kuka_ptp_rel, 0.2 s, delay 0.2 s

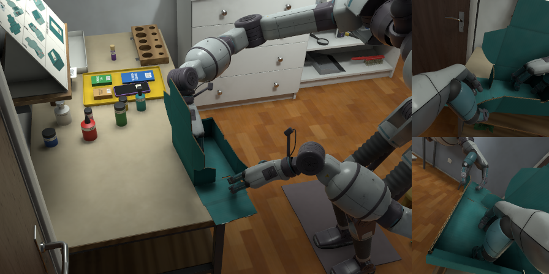R joints 89 36 -68 84 93 -66 -49, 761 -65 823, 0 0 -100, 5 100 0, 53, tips 21 21 153, 30 94 154, 6 95 154. L joints 34 37 -21 128 22 -64 77, 648 132 845, 25 -61 -75, -93 -38 0, 51, tips 21 -22 153, 29 -93 155, 6 -93 155. Torso joints 430. Base. Camera 1041 1092 1913, -20 -73 -66, -97 25 2

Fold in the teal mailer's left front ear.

R: PTP_REL {A1 0.02, A2 0.00, A3 -0.01, A4 0.05, A5 -0.04, A6 0.00, A7 0.07}
R: GRIP(58.2)
R: SET_index({index_x -0.1, index_y 0.9, index_z 0.4})
L: PTP_REL {A1 1.92, A2 0.11, A3 -0.60, A4 -2.97, A5 4.09, A6 2.12, A7 -3.51}
L: GRIP(50.1)
